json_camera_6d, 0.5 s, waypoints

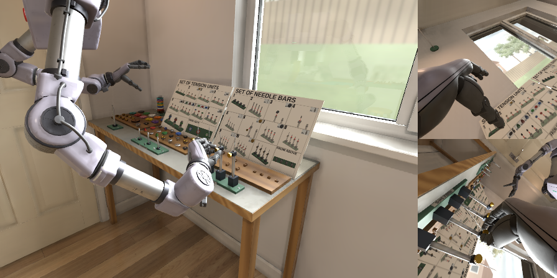R 20 39 770, 67 -27 69, -74 -32 60, 8, tips 15 34 124, 21 57 125, 5 57 125, -12 42 57, -28 39 52. L -313 -293 1145, 87 24 44, -41 85 33, 96, tips 15 12 123, 26 -105 124, 5 -106 125, -16 -106 122, -40 -102 103. Base. Camera 434, 1 -94 -35
{"right": {"position": [0.020, 0.039, 0.770], "rotation": [-0.063, 0.908, 0.414, -0.736, -0.323, 0.595], "gripper": 0.008, "thumb": [0.015, 0.034, 0.124], "index": [0.021, 0.057, 0.125], "middle": [0.005, 0.057, 0.125], "ring": [-0.012, 0.042, 0.057], "little": [-0.028, 0.039, 0.052]}, "left": {"position": [-0.313, -0.293, 1.145], "rotation": [0.292, 0.466, -0.835, -0.407, 0.851, 0.333], "gripper": 0.096, "thumb": [0.015, 0.012, 0.123], "index": [0.026, -0.105, 0.124], "middle": [0.005, -0.106, 0.125], "ring": [-0.016, -0.106, 0.122], "little": [-0.040, -0.102, 0.103]}, "base": [0.000, 0.000, 0.000]}

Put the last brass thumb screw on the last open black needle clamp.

{"right": {"position": [0.019, 0.038, 0.772], "rotation": [-0.650, 0.114, 0.751, -0.285, -0.953, -0.102], "gripper": 0.000, "thumb": [0.015, 0.042, 0.122], "index": [0.021, 0.055, 0.124], "middle": [0.005, 0.053, 0.123], "ring": [-0.012, 0.042, 0.057], "little": [-0.028, 0.039, 0.052]}, "left": {"position": [-0.313, -0.293, 1.145], "rotation": [0.291, 0.466, -0.836, -0.408, 0.851, 0.332], "gripper": 0.096, "thumb": [0.015, 0.012, 0.123], "index": [0.026, -0.105, 0.124], "middle": [0.005, -0.106, 0.125], "ring": [-0.016, -0.106, 0.122], "little": [-0.040, -0.102, 0.103]}, "base": [0.000, 0.000, 0.000]}
